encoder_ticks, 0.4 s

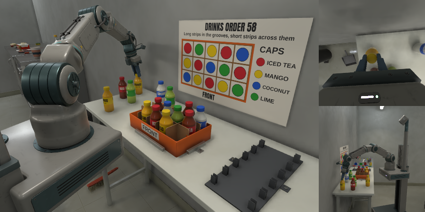R joints -29 60 -12 52 1 58 42, 740 255 128, 23 -8 -97, -33 -94 0, 28. Torso joints 533. Base. Camera -226 -519 434, 77 50 -39, 53 -85 -2
1723,2734,1910,2643,2061,2706,2529,28,533,0,0,2048

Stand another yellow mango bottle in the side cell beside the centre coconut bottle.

1727,2688,1909,2601,2058,2791,2519,24,533,0,0,2048
